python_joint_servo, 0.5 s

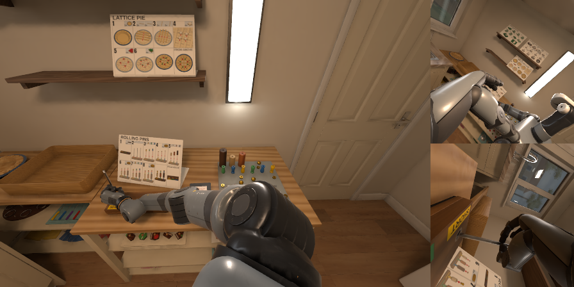R joints 44 24 -53 20 -103 -36 102, 792 -303 134, 74 -65 -19, 67 68 28, 0, tips 18 40 107, 25 56 109, 6 45 64, -14 43 56. L joints 16 60 68 114 -38 102 -105, 169 294 734, -27 -93 -24, -96 28 -1, 96, tips 17 13 122, 29 -106 123, 6 -107 125, -18 -107 121. Torso joints 770. Base. Head -62 34. Camera 92 -78 764, 39 -73 -56, -88 -47 0
right.servo_j([0.771, 0.413, -0.927, 0.352, -1.794, -0.633, 1.778])
right.gripper.move(0.000)
right.move_thumb(0.018, 0.040, 0.107)
right.move_index(0.025, 0.056, 0.109)
right.move_middle(0.006, 0.045, 0.064)
right.move_ring(-0.014, 0.043, 0.056)
left.servo_j([0.282, 1.039, 1.185, 1.993, -0.671, 1.781, -1.830])
left.gripper.move(0.096)
left.move_thumb(0.017, 0.013, 0.122)
left.move_index(0.029, -0.106, 0.123)
left.move_middle(0.006, -0.107, 0.125)
left.move_ring(-0.018, -0.107, 0.121)
torso.move(0.770)
base.move(0.000, 0.000, 0.000)
head.move(-1.082, 0.593)

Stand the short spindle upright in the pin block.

right.servo_j([0.756, 0.422, -0.917, 0.383, -1.781, -0.632, 1.751])
right.move_thumb(0.018, 0.037, 0.107)
right.move_index(0.025, 0.059, 0.109)
right.move_middle(0.006, 0.045, 0.063)
head.move(-1.080, 0.594)
